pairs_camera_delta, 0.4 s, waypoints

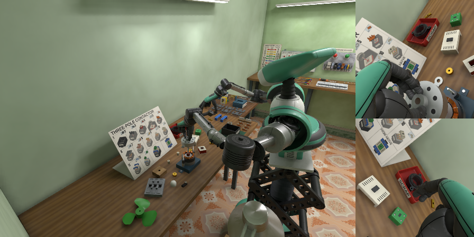R 219 -48 1362, 3 89 45, -99 -2 12, 88, tips 15 -5 125, 24 98 125, 7 98 126, -10 40 66, -21 39 59. L 59 105 1090, 3 90 44, 35 41 -84, 17, tips 16 -30 124, 24 -61 125, 6 -62 126, -10 -43 56, -22 -42 51. Base. Camera 1578, -4 -90 -44

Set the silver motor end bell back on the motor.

R: position x=+0 y=+0 z=+0 grip=+1 thumb thumb_x=+0 thumb_y=-1 thumb_z=+0 middle middle_x=+0 middle_y=+0 middle_z=+0 ring ring_x=+0 ring_y=+0 ring_z=+0 little little_x=+0 little_y=+0 little_z=-1 | L: position x=+0 y=+26 z=+13 rotation rx=-0.6 ry=+0.1 rz=+0.5 grip=-15 thumb thumb_x=+2 thumb_y=-21 thumb_z=-7 index index_x=-2 index_y=+10 index_z=-4 middle middle_x=+0 middle_y=+11 middle_z=-5 ring ring_x=+0 ring_y=+1 ring_z=+0 little little_x=+0 little_y=+0 little_z=+0 | base forward=+0 left=+0 turn_left=+0.0
